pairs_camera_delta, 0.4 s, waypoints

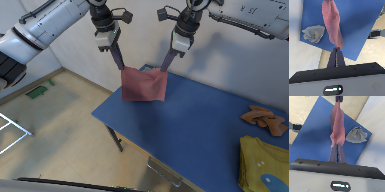R 87 -125 492, -23 49 84, 18 -83 53, 4. L -106 -137 505, 13 55 82, -9 83 -55, 4. Base. Head 6 49. Camera 1317, 0 -66 -75

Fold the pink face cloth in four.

R: position x=+26 y=-19 z=-39 rotation rx=+1.1 ry=-0.6 rz=-5.3 grip=-4 | L: position x=+20 y=-23 z=-38 rotation rx=+1.9 ry=+1.9 rz=-0.6 grip=-4 | base forward=+0 left=+0 turn_left=+0.0 | head pan=-0.1 tilt=+0.0
